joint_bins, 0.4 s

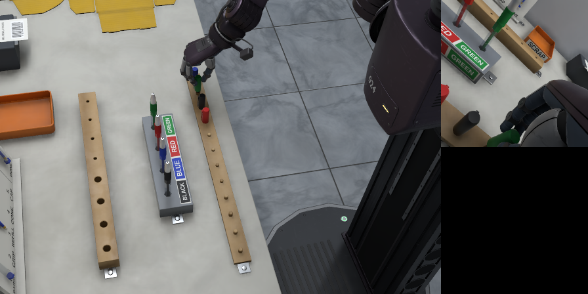R joints 99 86 -134 128 26 -46 76, 386 -313 62, 0 0 -100, 100 -5 0, 9, tips 13 26 104, 20 48 105, 5 50 105, -8 34 52, -18 33 47. Torso joints 672. Base. Camera 670 664 1146, -21 -57 -80, -96 27 6

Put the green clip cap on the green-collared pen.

150 110 158 134 183 95 109 0 128 128 128 128 128 128 128 128 128 127 129 127 128 129 127 125 128 128 128
